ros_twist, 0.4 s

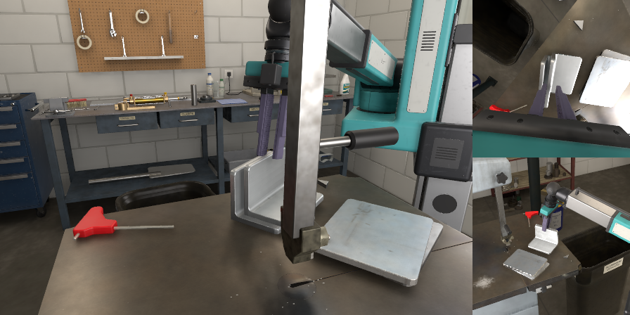R 192 763 1119, 3 21 -98, -99 14 0, 23. Camera -24 1331 1311, 43 -84 -32, -89 -45 -1

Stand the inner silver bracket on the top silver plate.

twist: {linear: {x: -0.008, y: 0.001, z: -0.026}, angular: {x: 0.00, y: 0.00, z: 0.00}}
gripper: {position: 0.023}
